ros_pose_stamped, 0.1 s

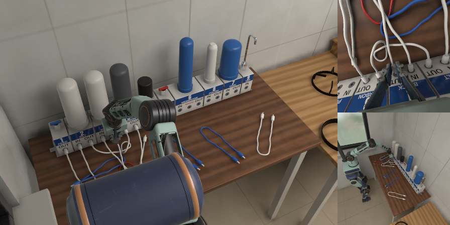R 702 26 51, 31 0 -95, -1 100 -1, 14. Base. Camera -308 193 1298, 62 -27 -74, -40 -92 -1
pose: {position: {x: 0.7022, y: 0.0260, z: 0.0515}, orientation: {x: -0.004, y: 0.988, z: -0.002, w: 0.157}}
gripper: {position: 0.0144}
base: {forward: 0.0000, left: 0.0000, turn_left: 0.000}

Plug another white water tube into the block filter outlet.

pose: {position: {x: 0.7069, y: 0.0263, z: 0.0532}, orientation: {x: -0.004, y: 0.987, z: -0.002, w: 0.158}}
gripper: {position: 0.0000}
base: {forward: 0.0002, left: 0.0000, turn_left: 0.000}
